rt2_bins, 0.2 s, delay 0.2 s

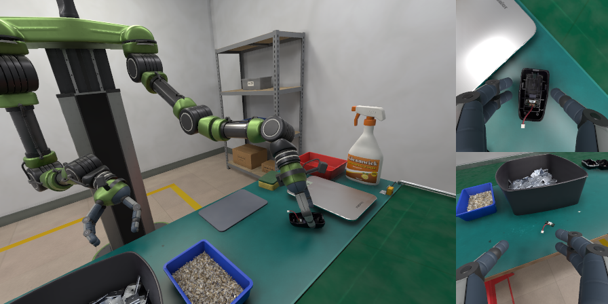R 557 -81 54, 80 -21 -56, -26 -97 0, 74, tips 0 -46 146, 12 45 147, -12 45 147. L 828 347 35, 26 22 -94, 66 -75 0, 60, tips 0 39 145, 12 -39 146, -12 -39 146. Camera 1085 -80 390, -77 55 -33, 60 79 -9

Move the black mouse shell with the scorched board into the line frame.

0 128 128 128 128 128 128 104 128 128 128 128 128 128 128 128 128 128 128 128 128 128 128 134 128 128 128 128 128 128 128 128 128
